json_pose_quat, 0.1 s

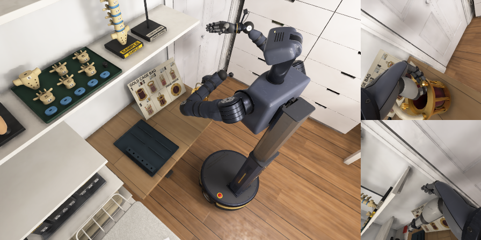R 600 -123 1340, 1 100 -4, 100 -1 -9, 96, tips 15 -12 123, 21 106 124, 4 106 125, -13 107 122, -28 104 102. L 479 -22 984, 3 17 -98, -98 19 0, 14, tips 15 -32 125, 24 -62 125, 6 -61 125, -10 -40 65, -21 -39 58. Base. Camera -257 742 2058, 47 -33 -82, -57 -82 0
{"right": {"position": [0.600, -0.123, 1.340], "rotation": [0.509, -0.533, -0.485, -0.471], "gripper": 0.096, "thumb": [0.015, -0.012, 0.123], "index": [0.021, 0.106, 0.124], "middle": [0.004, 0.106, 0.125], "ring": [-0.013, 0.107, 0.122], "little": [-0.028, 0.104, 0.102]}, "left": {"position": [0.479, -0.022, 0.984], "rotation": [0.066, -0.633, 0.769, 0.057], "gripper": 0.014, "thumb": [0.015, -0.032, 0.125], "index": [0.024, -0.062, 0.125], "middle": [0.006, -0.061, 0.125], "ring": [-0.010, -0.040, 0.065], "little": [-0.021, -0.039, 0.058]}, "base": [0.000, 0.000, 0.000]}

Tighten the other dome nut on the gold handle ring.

{"right": {"position": [0.601, -0.123, 1.340]}, "left": {"position": [0.480, -0.021, 0.984], "rotation": [0.075, -0.486, 0.870, 0.044], "gripper": 0.000, "thumb": [0.016, -0.044, 0.121], "index": [0.023, -0.056, 0.123], "middle": [0.006, -0.058, 0.124], "ring": [-0.010, -0.040, 0.062], "little": [-0.020, -0.040, 0.056]}}
